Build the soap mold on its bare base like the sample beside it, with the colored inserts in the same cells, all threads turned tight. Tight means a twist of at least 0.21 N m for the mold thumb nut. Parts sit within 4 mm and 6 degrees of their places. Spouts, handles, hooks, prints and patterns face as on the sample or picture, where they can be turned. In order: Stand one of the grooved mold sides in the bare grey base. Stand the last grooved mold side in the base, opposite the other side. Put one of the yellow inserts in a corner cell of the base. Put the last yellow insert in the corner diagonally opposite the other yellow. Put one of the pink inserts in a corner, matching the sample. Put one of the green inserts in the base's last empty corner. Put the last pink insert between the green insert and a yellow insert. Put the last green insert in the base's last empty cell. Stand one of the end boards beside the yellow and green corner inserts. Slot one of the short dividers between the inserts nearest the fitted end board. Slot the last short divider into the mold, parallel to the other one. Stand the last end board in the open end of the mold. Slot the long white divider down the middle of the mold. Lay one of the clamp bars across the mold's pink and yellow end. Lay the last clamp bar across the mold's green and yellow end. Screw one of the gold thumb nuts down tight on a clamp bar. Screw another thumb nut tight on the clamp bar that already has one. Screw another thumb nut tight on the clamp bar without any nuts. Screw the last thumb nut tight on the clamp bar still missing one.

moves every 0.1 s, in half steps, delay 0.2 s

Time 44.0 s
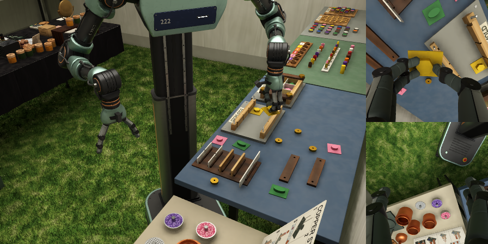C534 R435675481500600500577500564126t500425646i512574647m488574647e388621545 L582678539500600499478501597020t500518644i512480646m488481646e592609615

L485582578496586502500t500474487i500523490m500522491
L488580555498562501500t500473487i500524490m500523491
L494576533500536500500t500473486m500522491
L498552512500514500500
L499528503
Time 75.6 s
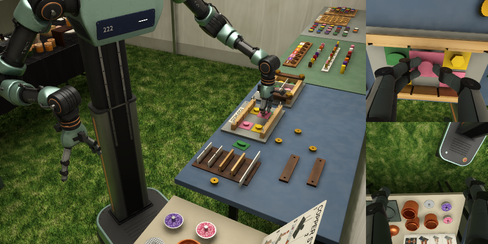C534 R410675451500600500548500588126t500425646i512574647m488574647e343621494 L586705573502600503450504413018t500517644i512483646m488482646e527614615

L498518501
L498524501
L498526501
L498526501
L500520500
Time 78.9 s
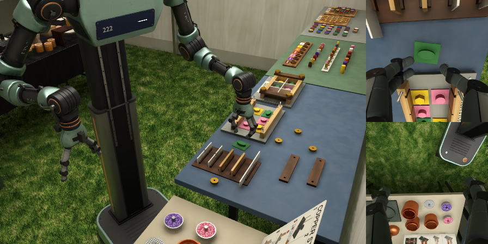C534 R410675451500600500548500588126t500425646i512574647m488574647e343621494 L553709533503600498423504564044t500531645i512470646m488470646e502635594

L499502503498500501500
hold
hold
L501512502500498500500
L501526502500496500500
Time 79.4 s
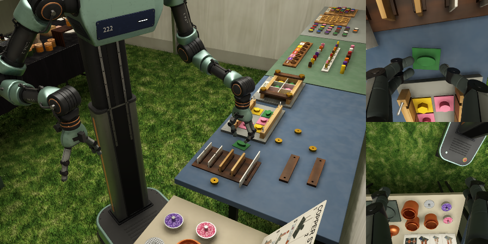C534 R410675451500600500548500588126t500425646i512574647m488574647e343621494 L553711532503600498425504566044t500531645i512470646m488470646e501635593

L501532502
L498528501t500497500i500504500m500504500
L498520501t500490500i500510500m500511500
L498512501t500493499i500505499m500506499
Lt500499500i500502500m500502500
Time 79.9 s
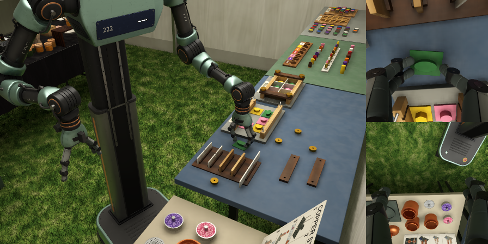C534 R410675451500600500548500588126t500425646i512574647m488574647e343621494 L553717532502600498424503564042t500530645i512471646m488471646e501635591

Lt500495499i500504499m500504499
Lt500483494i500513496m500514496
Lt500472488i500522492m500523492
L501498502t500469486i500523492m500525491
L501488502
L502474504m500523492
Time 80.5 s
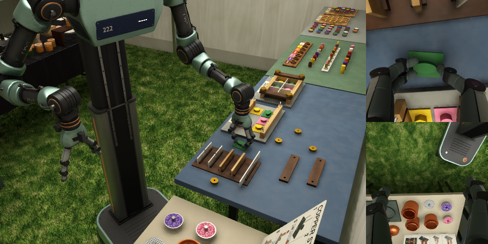C534 R410675451500600500548500588126t500425646i512574647m488574647e343621494 L553718532502600498424503564031t500525645i512478645m488476646e501636590

L504446514500508500500
L510422528500522500500
L524422563500550500500
L538438597500576500500
L545466618501594502500
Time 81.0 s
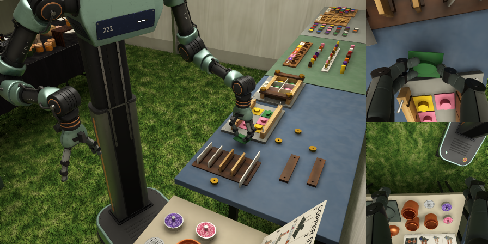C534 R410675451500600501548499588126t500425646i512574647m488574647e343621494 L555706536503600497431504573030t500525645i512479645m488477645e506631602

L549488622501600502500
L549504622501600502500
L547510617500594500500
L540516600500582500500
L531520578500566500500
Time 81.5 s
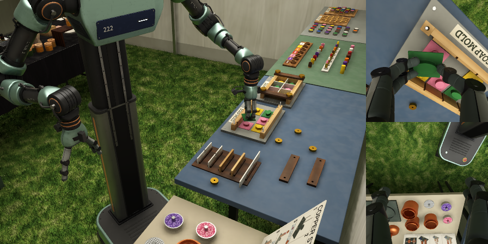C534 R410675451500600500548500588126t500425646i512574647m488574647e343621494 L566701564499600497502503600030t500525645i512480645m488477645e521612624

L518516547500540500500
L507510521501518497500
L500504504
hold
L498498501500500500500
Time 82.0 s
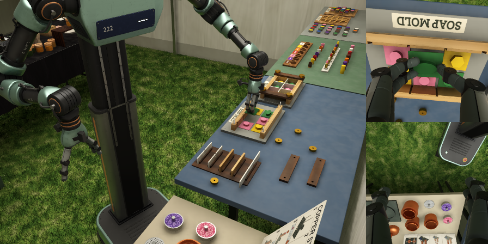C534 R410675451500600500548500588126t500425646i512574647m488574647e343621494 L573705582499600498549503587030t500525645i512480645m488477645e525603629

hold
hold
L499504498502502499500
L501510497504502498500
L501518497
L500524500
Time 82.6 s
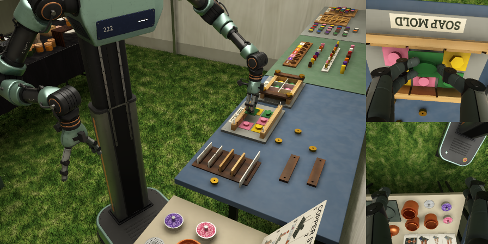C534 R410675451500600500548500588126t500425646i512574647m488574647e343621494 L573706582499600498550502587030t500525645i512480645m488477645e524605628

L498528501
L498526501
L497522499
L498516501
L498512501
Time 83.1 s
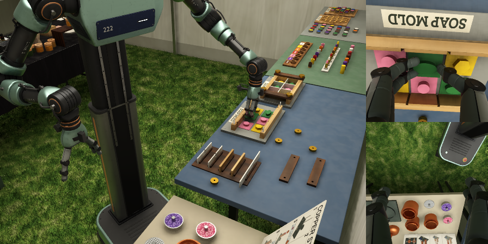C534 R410675451500600500548500588126t500425646i512574647m488574647e343621494 L573712582499600499550501587030t500525645i512480645m488477645e521611624

L500506500
hold
hold
hold
L498500501t500470486m500522492
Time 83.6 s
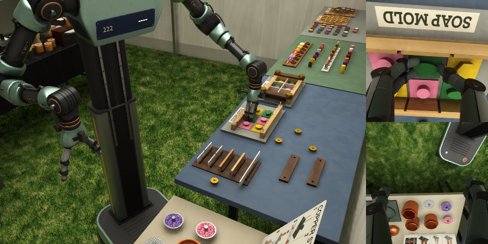C534 R410675451500600500548500588126t500425646i512574647m488574647e343621494 L573715581499600499550501587030t500525645i512480645m488477645e520613622

L498498501t500477491i500513495m500516495
L498496501t500492498i500501500m500503500
L498494501t500503500i500493501m500495501
L498484501t500505500i500491501m500493501
L498472501t500502500i500502501m500499500
L500456500500502500500t500489497i500509498m500509498
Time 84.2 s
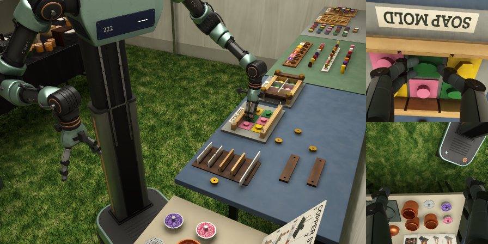C534 R410675451500600500548500588126t500425646i512574647m488574647e343621494 L573714581499600499550501587032t500525645i512478646m488476646e520613623

L497448493500504500500t500475492i500520495m500520495
L489462468498516501500t500499501i500502501m500502501
L477482440498532501500t500503502i500499501m500499501
L467494410498548501500t500509505i500493503m500495503
L462498388499558503500
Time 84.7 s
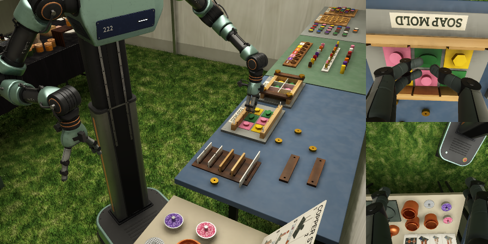C534 R410675451500600500548500588126t500425646i512574647m488574647e343621494 L572705579499600499554501584009t500512641i512487644m488485644e524606627

L460498378499564503500
L458498374499566503500
L459498376499566503500
L458500379499564503500
L458500379499564503500
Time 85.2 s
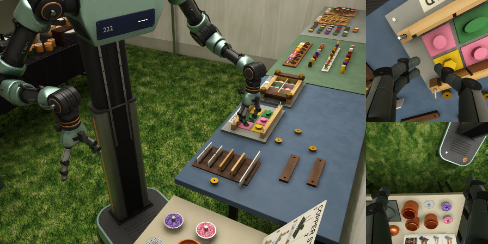C534 R410675451500600500548500588126t500425646i512574647m488574647e343621494 L563705551497600499588504547024t500521646i512480647m488480647e515625609

L458498379499564503500
L459500381499566503500
L459502383499564503500
L460502384501562502500
L466500397501556502500
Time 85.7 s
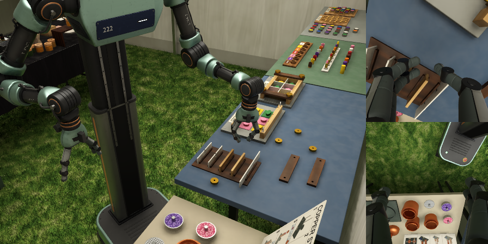C534 R410675451500600500548500588126t500425646i512574647m488574647e343621494 L552705515493600501598507483024t500521646i512480647m488480647e503636570

L474500428501540502500
L485498459500524500500
L493500488
hold
L500500504498500501500
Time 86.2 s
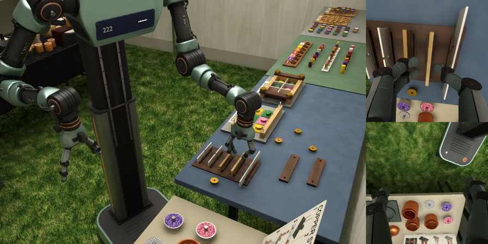C534 R410675451500600501548499588126t500425646i512574647m488574647e343621494 L546705495493600505586509450024t500521646i512480647m488480647e501634554

L501498502
hold
hold
hold
L502498504
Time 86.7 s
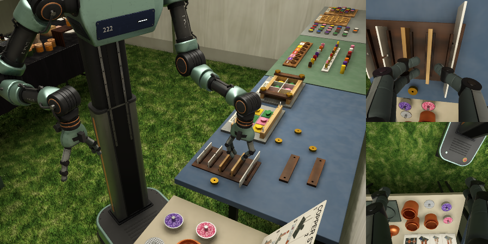C534 R410675451500600500548500588126t500425646i512574647m488574647e343621494 L545705495493600504585508449024t500521646i512480647m488480647e501634554

hold
L502500504
hold
hold
hold
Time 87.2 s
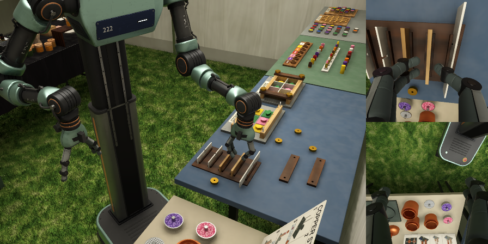C534 R410675451500600500548500588126t500425646i512574647m488574647e343621494 L546706495493600504585508449024t500521646i512480647m488480647e501634554

L499514503
L499530503t500495500i500504500m500505500
L499534503t500494500i500505500
L499532503m500506500
L501524502t500494500i500505500m500506500
L501514502t500494500i500505500m500506500
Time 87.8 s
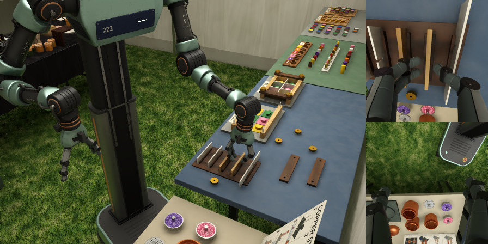C534 R410675451500600500548500588126t500425646i512574647m488574647e343621494 L546712495493600504585509449016t500517646i512483647m488484647e502633552

L498504501t500494500i500505500m500506500
Lt500494500i500505500m500506500
Lt500499500i500505500m500501500
Lt500494497i500504498m500506497
Lt500482490i500512494m500514493
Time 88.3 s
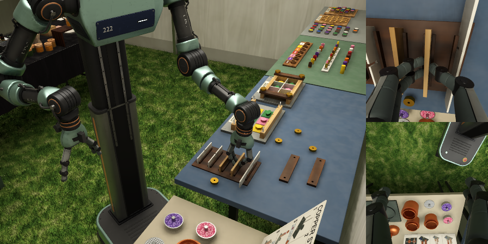C534 R410675451500600500548500588126t500425646i512574647m488574647e343621494 L546714495493600504585508449005t500511646i512489647m488489648e502633552

L501494502t500471482i500520489m500522488
L501486502t500469480i500522488m500524487
L500472504t500470481m500524487
L502458510500496500500t500471482
L514448533500486500500
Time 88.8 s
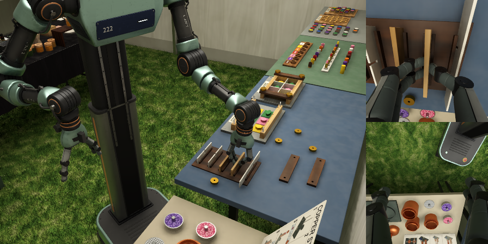C534 R410675451500600500548500588126t500425646i512574647m488574647e343621494 L546713495493600504585508449002t500509645i512490646m488491646e502633552

L528444562500474500500
L542446591500462500500
L552448615500452500500
L557462626501448502500
L557476626501448502500
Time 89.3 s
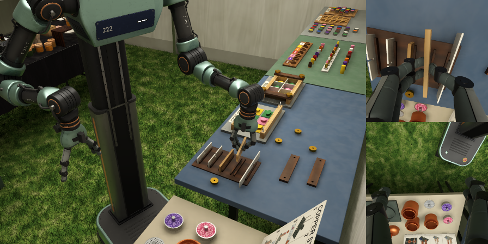C534 R410675451500600501548499588126t500425646i512574647m488574647e343621494 L551701506493600503593508464002t500509645i512490646m488491646e504635565

L556488624501448502500
L556494624500446500500
L555498620498448501500
L553498621498448501500
L554498623500448500500
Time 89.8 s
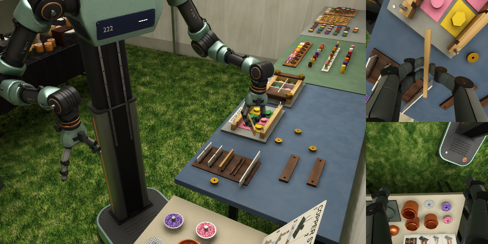C534 R410675451500600500548500588126t500425646i512574647m488574647e343621494 L567695542492600499598508516002t500509645i512490646m488491646e521624605

L554498623500448500500
L554498623500448500500
L554498623500446500500
L555500620500448500500
L554504618500450500500
